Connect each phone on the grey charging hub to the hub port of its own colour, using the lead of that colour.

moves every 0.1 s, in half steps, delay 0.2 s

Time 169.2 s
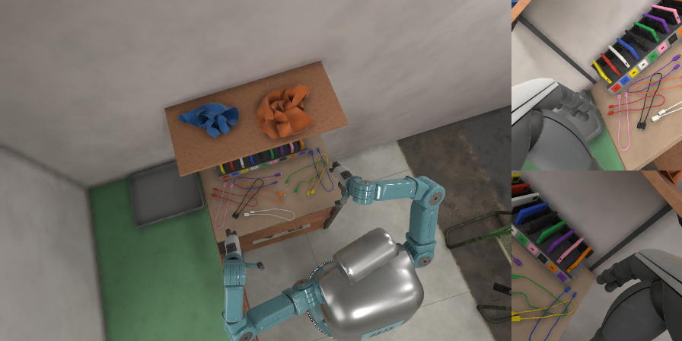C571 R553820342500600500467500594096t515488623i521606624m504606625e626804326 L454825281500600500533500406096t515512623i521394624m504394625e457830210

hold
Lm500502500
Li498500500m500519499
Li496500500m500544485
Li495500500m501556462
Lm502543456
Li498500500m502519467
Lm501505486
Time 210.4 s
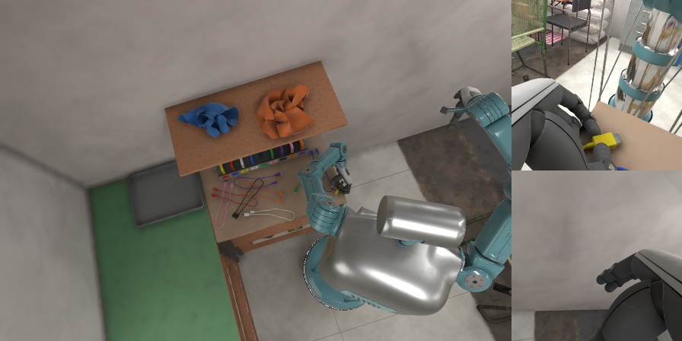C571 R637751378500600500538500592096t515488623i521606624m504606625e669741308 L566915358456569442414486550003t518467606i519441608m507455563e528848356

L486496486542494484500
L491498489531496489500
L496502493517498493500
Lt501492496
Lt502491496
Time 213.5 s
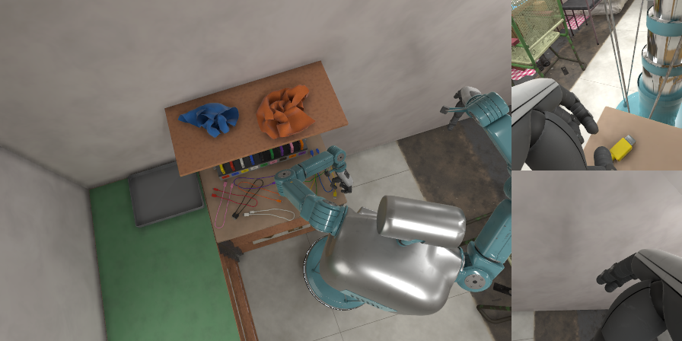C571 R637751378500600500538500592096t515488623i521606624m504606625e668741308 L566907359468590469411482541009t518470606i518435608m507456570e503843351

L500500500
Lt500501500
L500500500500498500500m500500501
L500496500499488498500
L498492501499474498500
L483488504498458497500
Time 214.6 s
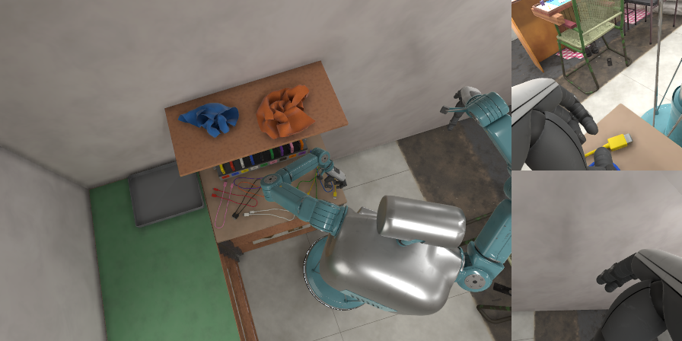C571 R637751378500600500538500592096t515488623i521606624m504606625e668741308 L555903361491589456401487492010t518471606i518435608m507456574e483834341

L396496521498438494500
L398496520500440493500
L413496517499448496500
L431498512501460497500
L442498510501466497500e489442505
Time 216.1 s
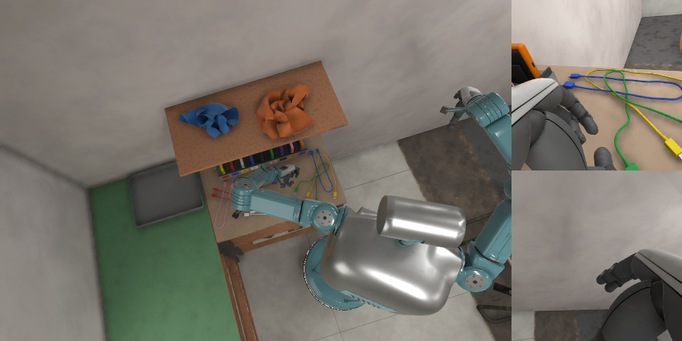C571 R637751378500600500538500592096t515488623i521606624m504606625e669741308 L512901371537588471447494415010t518471606i518435608m507456574e463803324

L405496516502444496500e492534402
L396496517505438497500e499532405
L409502522505438497500e507536421
L430514525503440498500e513542443
L458522528504448499500e514540467
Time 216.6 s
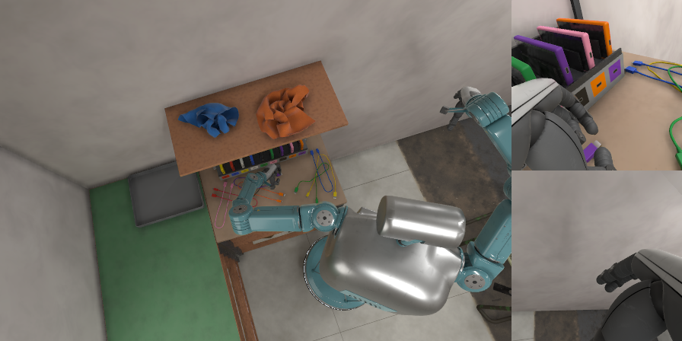C571 R637751378500600500538500592096t515488623i521606624m504606625e668741308 L490900376549587494492497400010t518471606i518435608m507456574e462812302

L487528523504460499500e511532488
L504524517503474501500e506518501
L507512510503488501500e502506506
L502502503e499500503
L500500500500500500500
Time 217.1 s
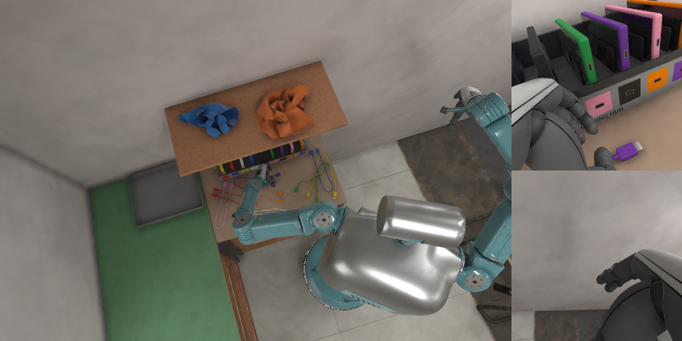C571 R637751378500600500538500592096t515488623i521606624m504606625e668741308 L485906382549586512523500403010t518471606i518435608m507456574e464819298

hold
Li500499500
L507510500500494500500
L516522502500490500500
L524532503500486500500
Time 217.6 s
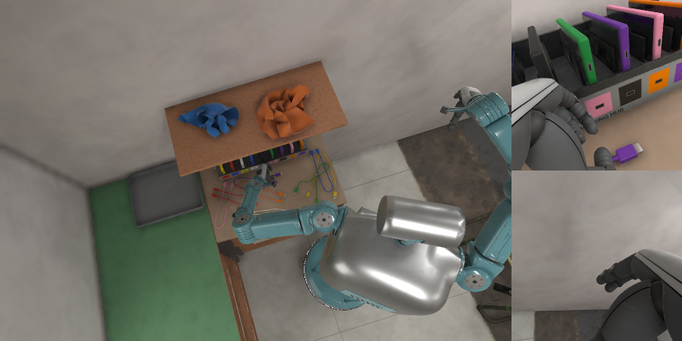C571 R637751378500600500538500592096t515488623i521606624m504606625e668741308 L485906382549587512524500403010t518471606i518435608m507456574e464818299

L525538505500484500500
L522534504500488500500
L517526503500494500500
L511520502
L508516502t500498500i500502500
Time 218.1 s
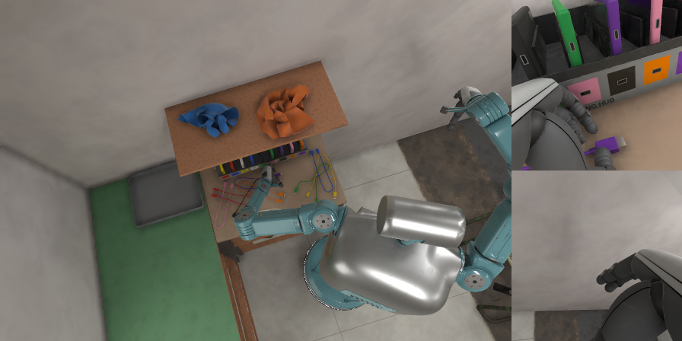C571 R637751378500600500538500592096t515488623i521606624m504606625e668741308 L491914383547586517534500406010t518471606i518434608m507456574e465822302

L504510502t500495500i500505500
L502510499498500501500
Li500504501
Li500504501
L501512494t499503500i500500501
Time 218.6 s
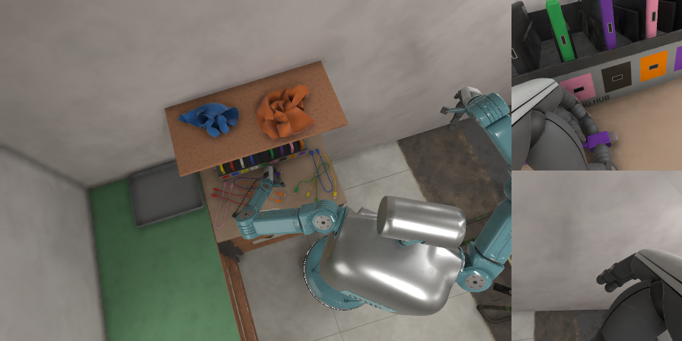C571 R637751378500600500538500592096t515488623i521606624m504606625e668741308 L492916384547587518535501406005t519467606i518438607m507456574e466824304

Lt499500499i500502499m500500499
L501512494t500496498i501504498m500500497
Lt500494498i501506498
Li501506498m500500497
L499506496t499494498i501507498m500500497
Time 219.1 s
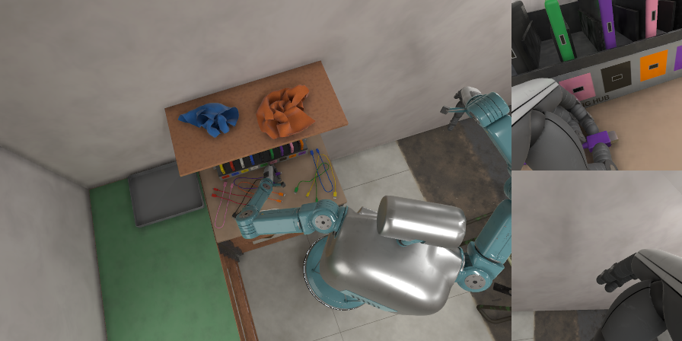C571 R637751378500600500538500592096t515488623i521606624m504606625e668741308 L492916384547587518535501406004t519467605i518440606m507456572e466824304

L496500493m500500497
L494488492t499493498i501508498m500500497
L497472488
L511456488t500495498i501506498m500500497
L537448487500496500500t500497499i500504499m500500497
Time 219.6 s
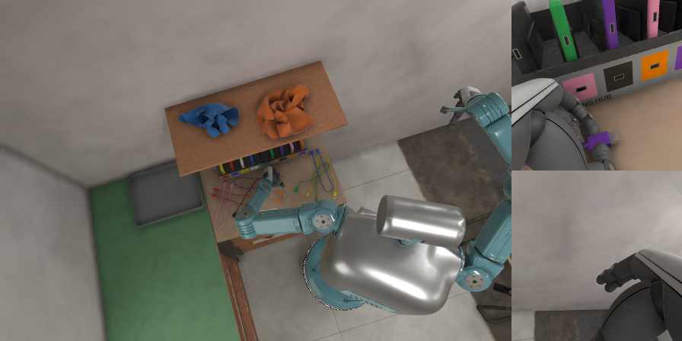C571 R637751378500600500538500592096t515488623i521606624m504606625e668741308 L492915383547587518535500406003t518467606i518440608m507456568e465823303

L567456491500490500500m500500497
L591476499501484497500i501504497m500499497
L600492505499480498500t500495498i501505497
L600496510500478500500t501494497i501506496e518546538
L593498510501476502500t501493497i501507497
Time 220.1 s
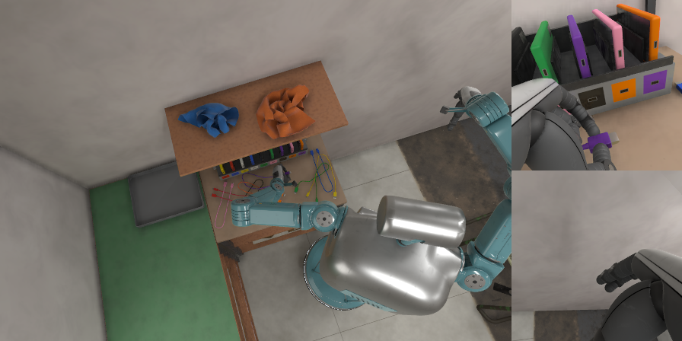C571 R637751378500600500538500592096t515488623i521606624m504606625e668741308 L507905382546586522543500410004t518467606i518440608m507455564e462810312

L587500507500470500500i502508496
L567500506500460500500i501507497
L542500505500448500500t500496498i501504498
L525500505500440500500t500497498i500503498
L517500503501436502500t500497499
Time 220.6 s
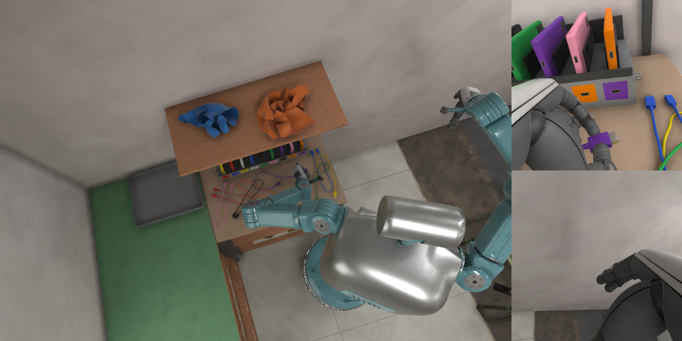C571 R637751378500600500538500592096t515488623i521606624m504606625e668741308 L528905384537586534567500426004t518467606i518440608m507455563e470830315

L514500503501434502500
L512500504501434502500t501496498i501505497e619592476
L513500506501432502500t501495498i501506497e640588469
L514500503501432502500t501496498i501505498e655576473
L512500504501434502500t500495498e656556489
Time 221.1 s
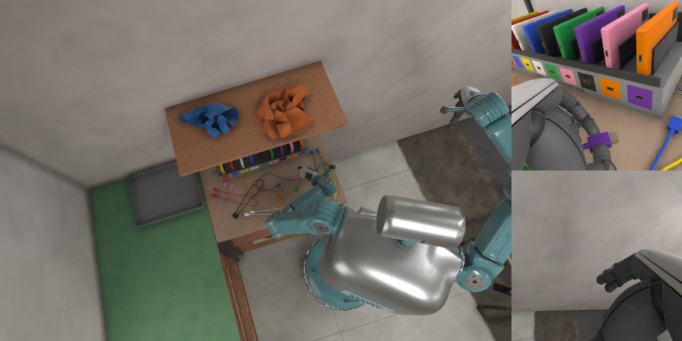C571 R637751378500600500538500592096t515488623i521606624m504606625e668741308 L531905386512586549597501475004t518467606i518440608m507455563e493856308

L507502507499436503500t500494497i501506497e634532516
L497504521499444503500t500493497i501507496
L480508545501456502500t500494498i501506497
L468516560500472500500t501497499i501504498
L471522565500486500500
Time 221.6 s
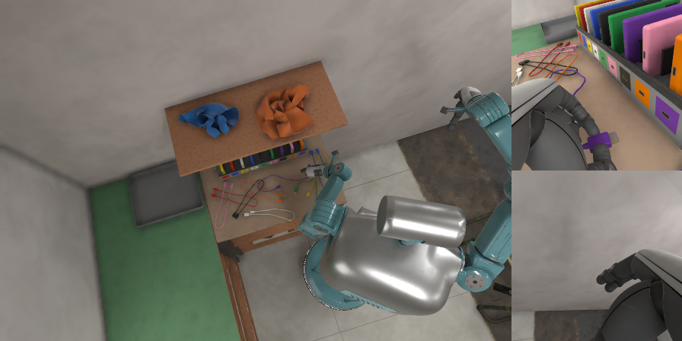C571 R637751378500600500538500592096t515488623i521606624m504606625e668741308 L532905389483586547595502530004t518467606i518440608m507455563e528868309

L479522555t501496498
L487512538t500495498i501506497
L493504519t500494497
Lt500497499i500504498
hold
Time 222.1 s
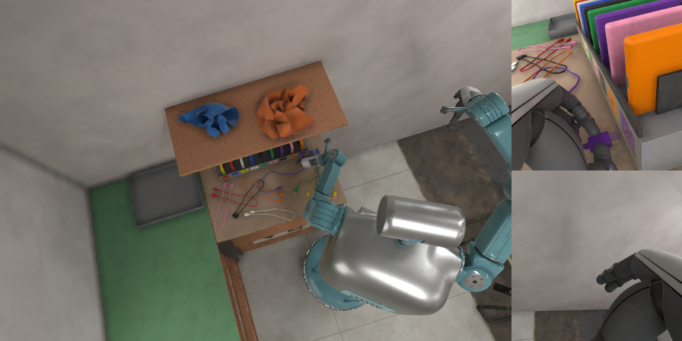C571 R637751378500600500538500592096t515488623i521606624m504606625e668741308 L526909402478586546592502539004t519467606i518440608m507455563e533866323

L500500500i501503498
hold
hold
hold
hold
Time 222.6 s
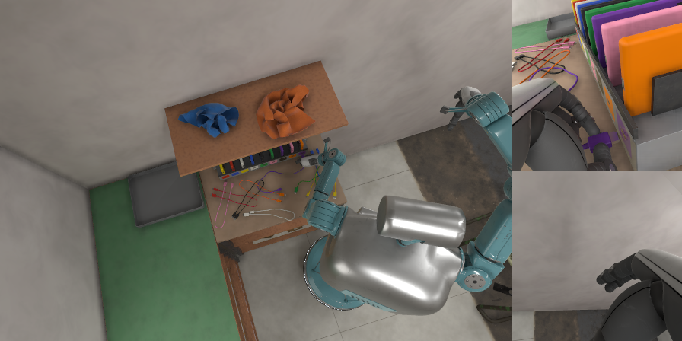C571 R637751378500600500538500592096t515488623i521606624m504606625e668741308 L526909403479586546592502539004t519467606i519440607m507455563e533866324

hold
hold
hold
hold
hold
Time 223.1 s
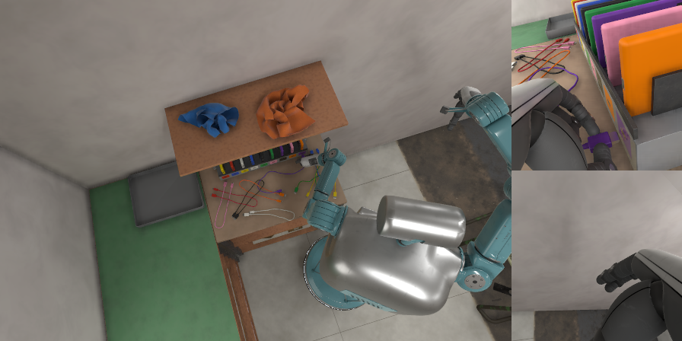C571 R637751378500600500538500592096t515488623i521606624m504606625e668741308 L526909403479586546592502539004t519467606i519440607m507455563e533866324

hold
hold
L499498503501500502500t501495498i501505498m500500501
L501496504501500504500t501493497i501507497
L499496506501500504500
L499498506t501492497i501508496m500500499
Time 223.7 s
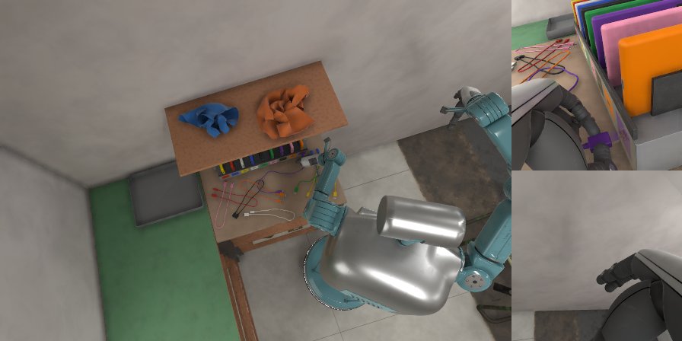C571 R637751378500600500538500592096t515488623i521606624m504606625e668741308 L526909403478586546592503539004t519467606i519440608m507455564e533866324

L497498507
L498498508
L498500508t500492496
L498500508
L497498509t501490495i502510495
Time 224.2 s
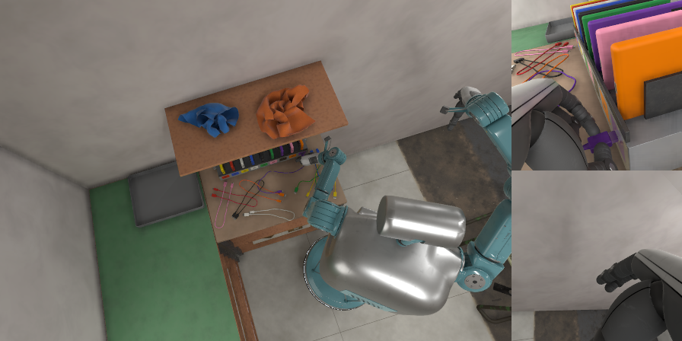C571 R637751378500600500538500592096t515488623i521606624m504606625e668741308 L525909405477586546592504539004t519467606i518440608m507455563e533865326

L496498512t501488495i502512494
L496498512501502502500t502487494i502513493
L496500512t502485492i502515491
L495500511t503484491i503516490
Lt503483491i503517489
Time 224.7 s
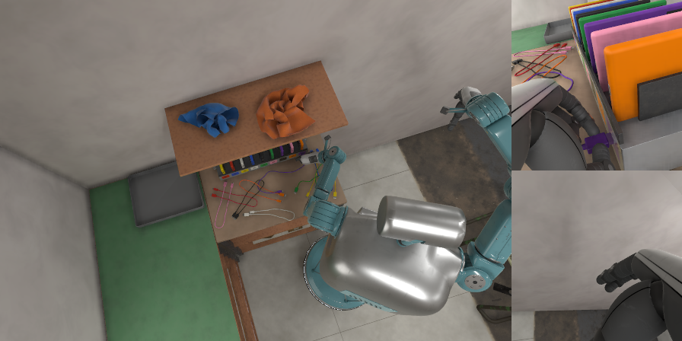C571 R637751378500600500538500592096t515488623i521606624m504606625e668741308 L525908406476585546592505538003t517466606i519440608m507455563e533865327

Li500517489
Lt504484492
hold
hold
hold
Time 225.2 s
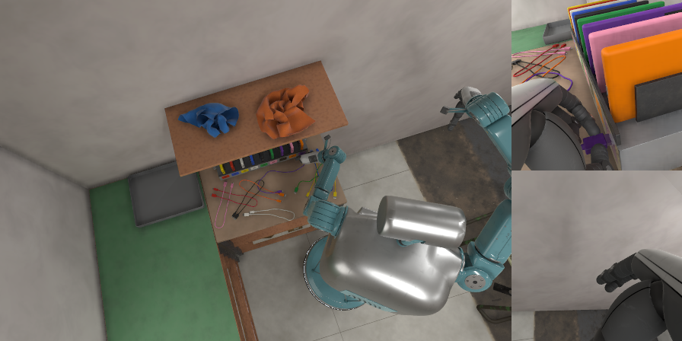C571 R637751378500600500538500592096t515488623i521606624m504606625e668741308 L525908406476585547592505538003t516466606i518440608m507455563e533865327

L496502508503502501500
L496502508507504500500
L494502509510506501500
L493502512507506500500
L493502512504504499500
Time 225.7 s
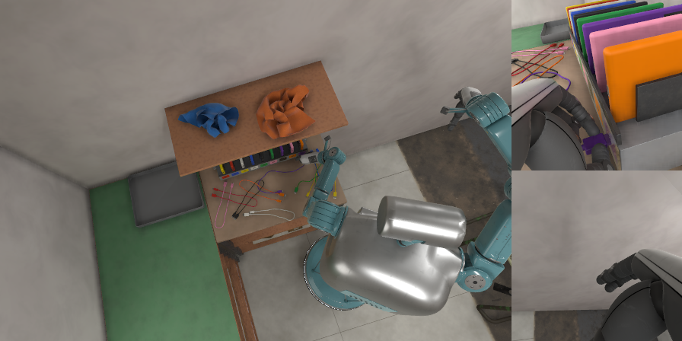C571 R637751378500600500538500592096t515488623i521606624m504606625e668741308 L525908406477584550593504536003t517466606i518440608m507455563e533865326

L495500511503502501500
hold
Lt506483491
hold
L496500512504500495500
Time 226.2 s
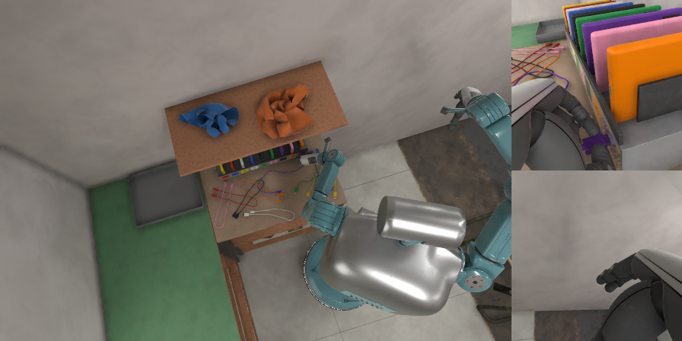C571 R637751378500600500538500592096t515488623i521606624m504606625e668741308 L525908407478582552594503534003t517466606i518440608m507455563e531866324

L494500513506500487500
L493500514504502492500
L493500514498502511500e498494518
L494500513495500518500e502492525
L494498513499500506500
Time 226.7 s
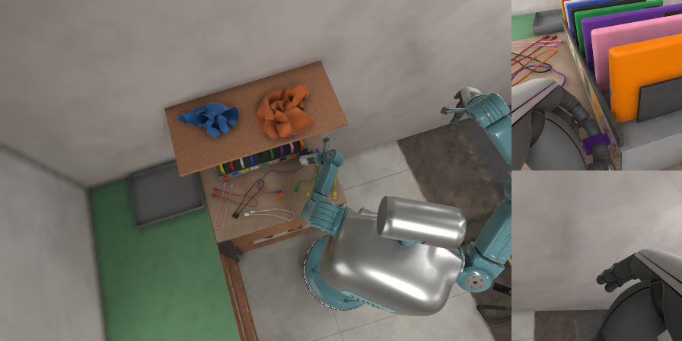C571 R637751377500600500538500592096t515488623i521606624m504606625e668741308 L525909407480582553594501534003t518466606i518440608m507455563e531866324

L493498512504500495500
hold
hold
hold
L494500509t502491496i502509495
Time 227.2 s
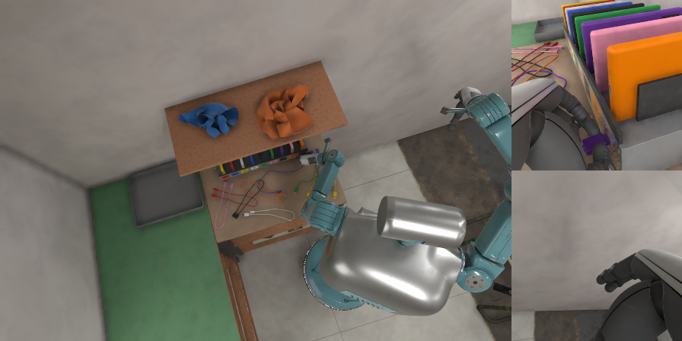C571 R637751378500600500538500592096t515488623i521606624m504606625e668741308 L525909407479582553594502534003t518467606i518441608m507455563e531866324

L494500506t499500500i500501500
L496500505t500501500i500499500
L497502502t500502500i499498500
L499502496496500498500t501503501i500498500
L503504486493502497500i500498500
L505504479492504496500t501502500
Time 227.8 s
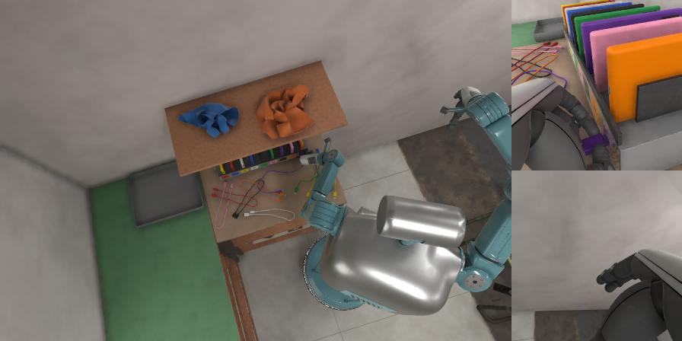C571 R637751378500600500538500592096t515488623i521606624m504606625e668741308 L524909407479582554594502534006t517468606i518439608m507455563e530866324

L508504476492504496500m500500501
L507502478492504496500t500499500i500499500m500501505
L505502482493504497500t499497500i500503500m500501512
L503502491496502498500t499495500i500505500
Lt500495500
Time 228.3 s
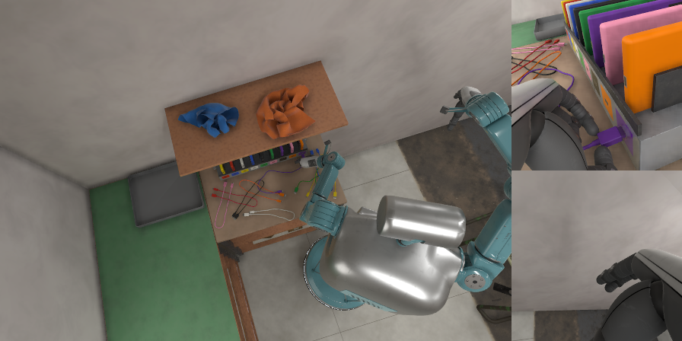C571 R637751378500600500538500592096t515488623i521606624m504606625e668741308 L526910402483586549595501531009t518470606i518437608m507455564e530867320

L499500503i501505500
Lt500498500i501505500
L498500504t500498500i501505500
L499500503t500498500i501505500
L499500506t500497500i500501500
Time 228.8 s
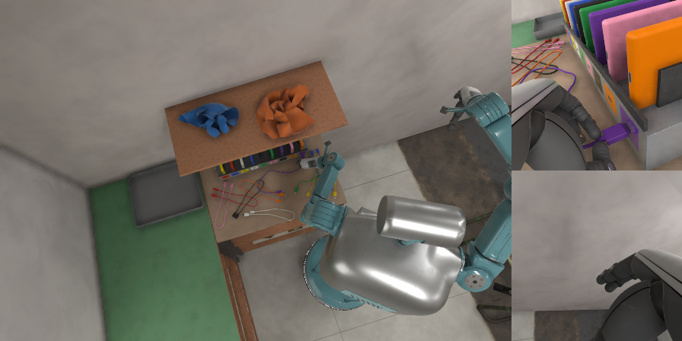C571 R637751378500600500538500592096t515488623i521606624m504606625e668741308 L526910401484587548595501530000t518464606i519444608m507456575e529867320

L499498510t500500499i500502499
L497498514t501495497i501507496m500500497
L497496517502498499500t501492495i502511494
L496494519t501490495i502511494m500500497
L497492524503496501500m500500497
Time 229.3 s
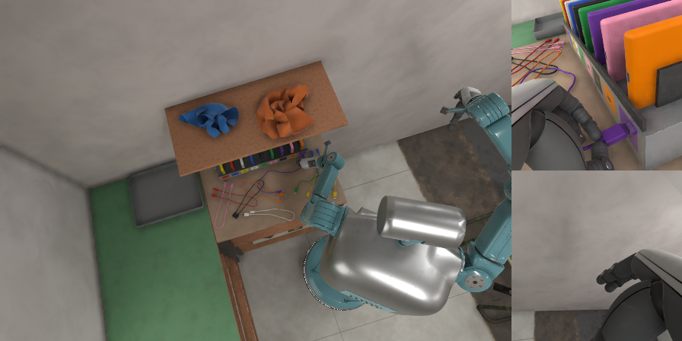C571 R637751378500600500538500592096t515488623i521606624m504606625e668741308 L526910401484587547595501530000t517463606i519446608m507456574e530867320

L496492527m500500497
L497492528503496501500m500500497
L495494525m500500497
L495494528503498501500m500500497
hold
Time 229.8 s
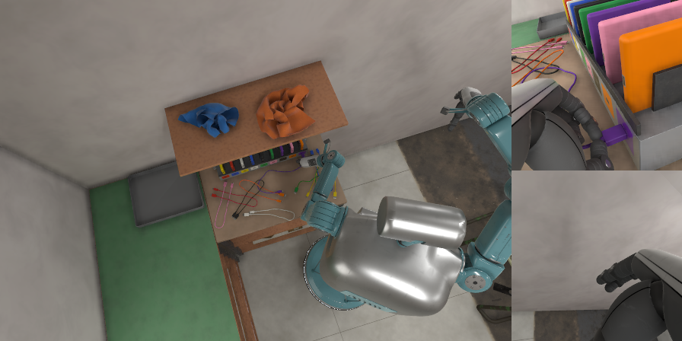C571 R637751377500600500538500592096t515488623i521606624m504606625e668741308 L526910402483587546594501534000t517462606i520447607m507456569e531866322

L495494528503500501500m500500497
hold
hold
L496496522503506501500t501493496i501508495
L497498514503512501500t501500500i500501499m500501503
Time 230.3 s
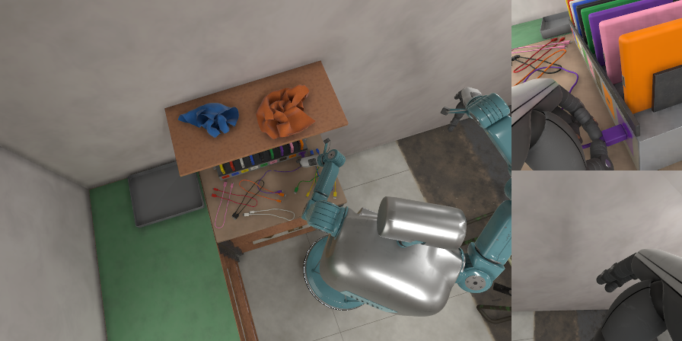C571 R637751377500600500538500592096t515488623i521606624m504606625e668741308 L526910402482587546594501535000t517462605i520447607m507456565e532866323

L497500507502510499500t501506501i499492500m499501507
L500500500t500509501i498489501m499500508
L501492494t500509501i498488501
L504484488t501508502m500499503
L506472477500502500500t501503501i500498500m500500502e487504485
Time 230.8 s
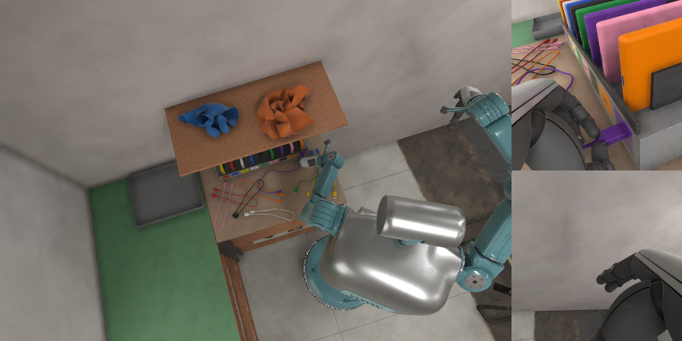C571 R637751378500600500538500592096t515488623i521606624m504606625e668741308 L526910402485586548595500530004t517467606i518439607m506457571e530866321

L508460468500504500500t500500501i500501500
L505446458500512500500t499499499
L502434446500520500500
L502428438500524500500t500499499
L502426438500526500500e472498440
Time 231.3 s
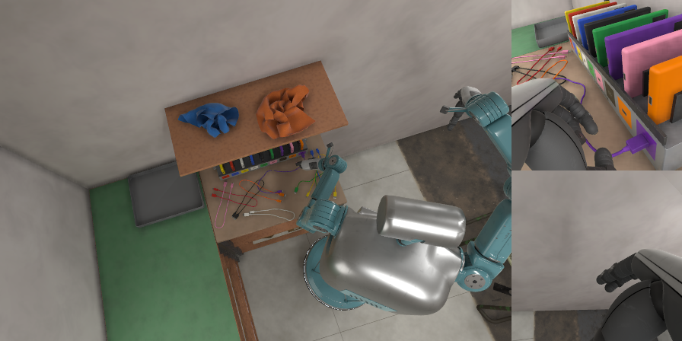C571 R637751378500600500538500592096t515488623i521606624m504606625e668741308 L528897393489586549598500522010t517471606i518435608m506457574e524868312

L500438450498522501500e483496449
L500456464498514501500e485496467
L501478480500508500500
hold
hold
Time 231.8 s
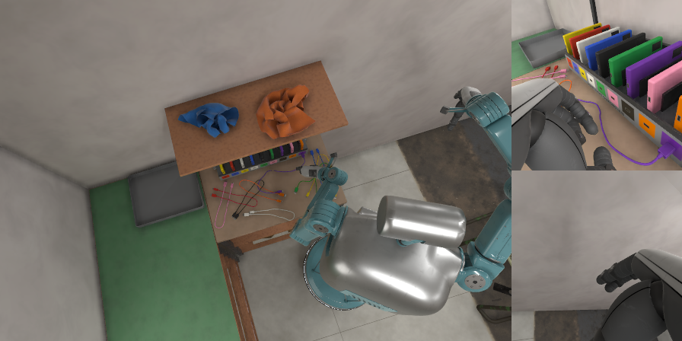C571 R637751378500600500538500592096t515488623i521606624m504606625e668741308 L528884382497587550600500506009t517470606i518435608m506457574e519867302

hold
hold
L498498501
L498498504
L491494508508498502500
L482490517517494503500
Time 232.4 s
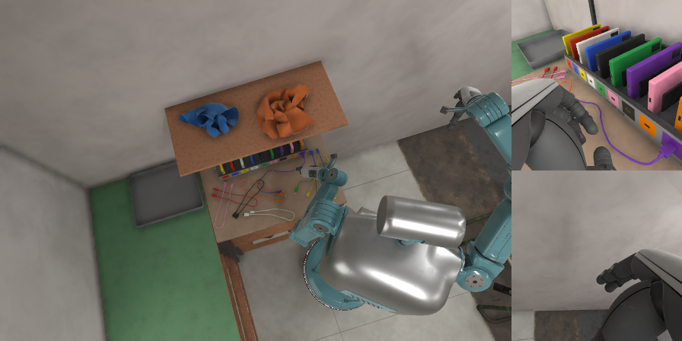C571 R637751378500600500538500592096t515488623i521606624m504606625e668741308 L528883381497586550600500506009t517470606i518435608m506457574e518867301

L471484524525492505500e494498492
L461476531532492508500e492498488
L452468537540490509500e487496485
L447458540548492511500e484494484
L443446541553496515500e482494481
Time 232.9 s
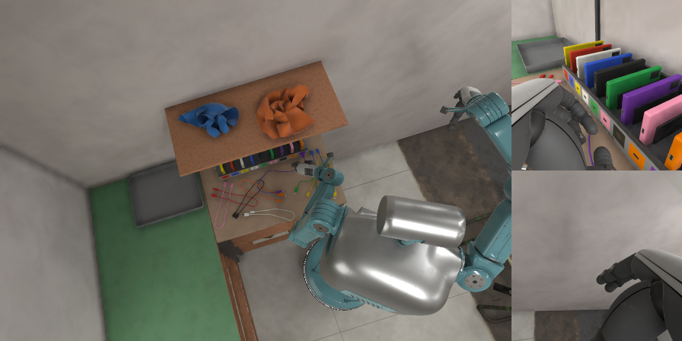C571 R637751378500600500538500592096t515488623i521606624m504606625e668741308 L521879388490574566599503512009t517470606i518435608m506457574e517866299

L444436538557500517500e480492477
L450430536560506518500e479490476
L457426533561514519500e478488474
L468424528558524521500e477488472
L482428524552532523500e474486472
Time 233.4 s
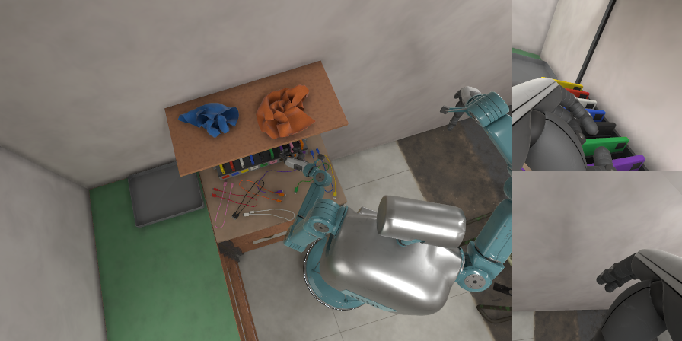C571 R637751378500600500538500592096t515488623i521606624m504606625e668741308 L507861399483532593599509514009t518470606i518435608m506457574e512864294

L497438521544540523500e474484472
L508454516534548523500e473480470
L509472503521552524500e473478463
L505490489507550524500e475476456
L499512481492548524500e478472452
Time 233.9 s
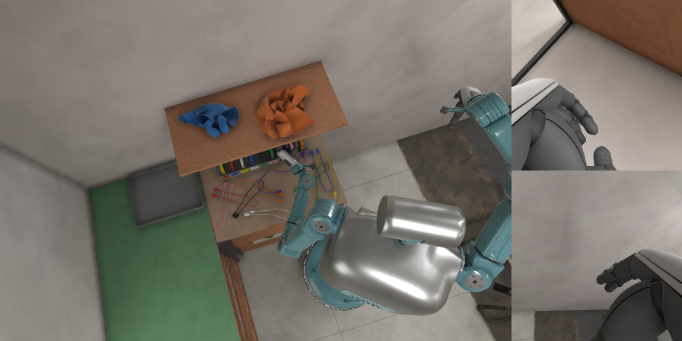C571 R637751378500600500538500592096t515488623i521606624m504606625e668741308 L505844405515493599595528487009t518470606i518435608m506457574e505860287

L492538477476544521500e478470452
L478564471460536520500e479468454
L459582465448526516500e480466456
L438592455440514514500e482466459
L419594444436502512500e483466461
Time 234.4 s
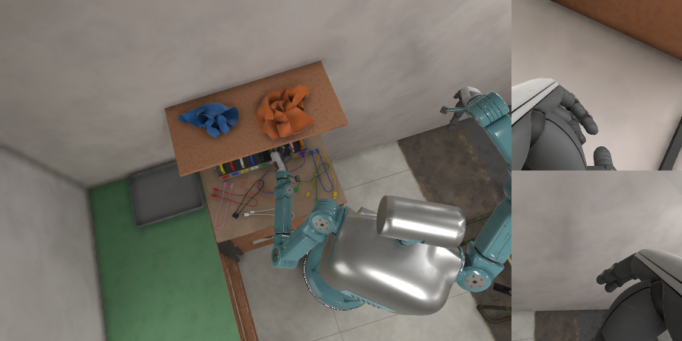C571 R637751378500600500538500592096t515488623i521606624m504606625e668741308 L502856397552522583575535444009t518470606i518435608m506457574e498851273

L402590433435488510500e487468463
L392576425438478508500e490470468
L387560422445470508500e493472471
L388546419451466509500e493474476
L394532422458464509500e494478480
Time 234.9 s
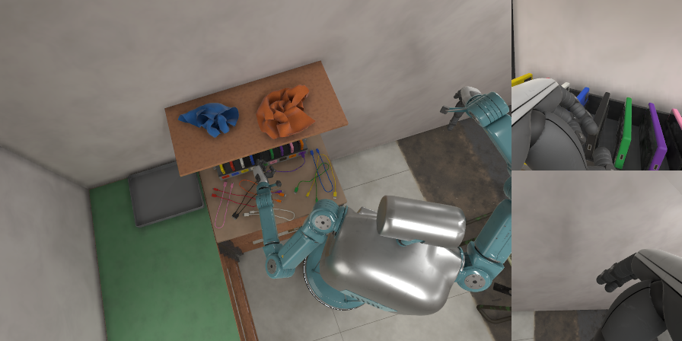C571 R637751378500600500538500592096t515488623i521606624m504606625e668741308 L476879379541566563580507440009t518470606i518435608m506457574e494842264

L406518428466466511500e496482483
L423508439475470510500e496482486
L442504450481476508500e498486489
L459500465486482504500e498492494
L477500480492490503500e499498498
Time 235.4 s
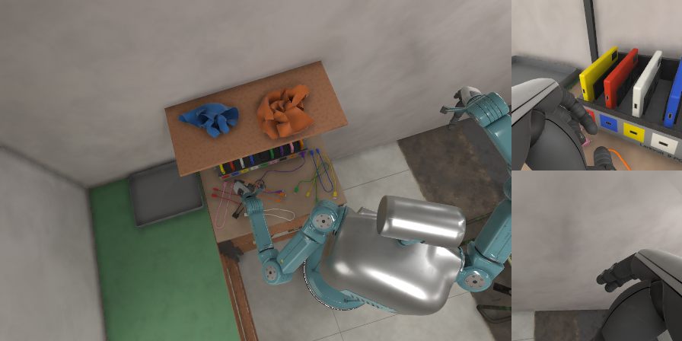C571 R637751378500600500538500592096t515488623i521606624m504606625e668741308 L454884362520584551593500462009t518470606i518435608m506457574e492837260

hold
hold
hold
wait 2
B497504500
B488514500
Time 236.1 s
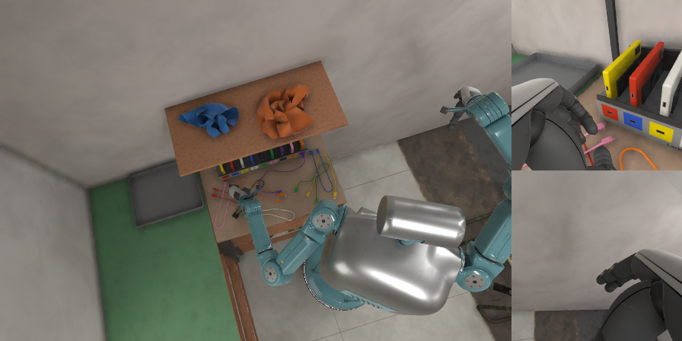C571 R637751378500600500538500592096t515488623i521606624m504606625e668741308 L450885358516587547595500468009t518470606i518435608m506457574e492836259

B478526500
B472534500
B472535500
B477529500
B486516500
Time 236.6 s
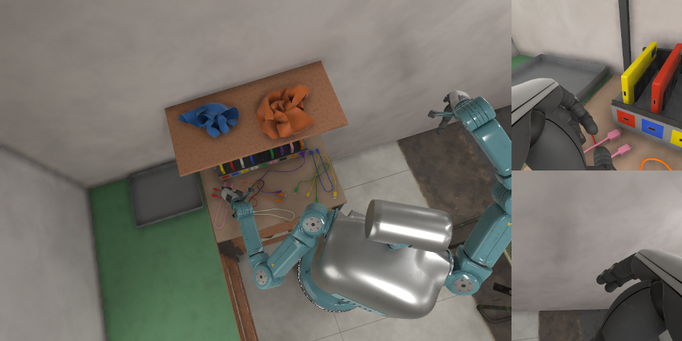C571 R625751374500600500538500592096t515488623i521606624m504606625e657741304 L438884354516587548595500468009t518470606i518435608m506457574e480836255

hold
hold
hold
hold
hold
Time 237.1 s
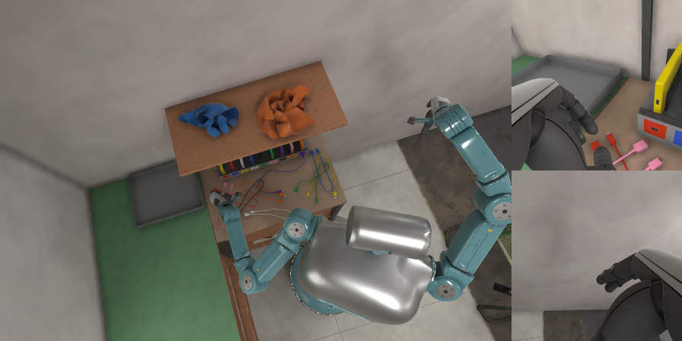C571 R616751371500600500538500592096t515488623i521606624m504606625e647741301 L428884351516587548595500468009t518470606i518435608m506457574e470836252

hold
hold
hold
hold
hold
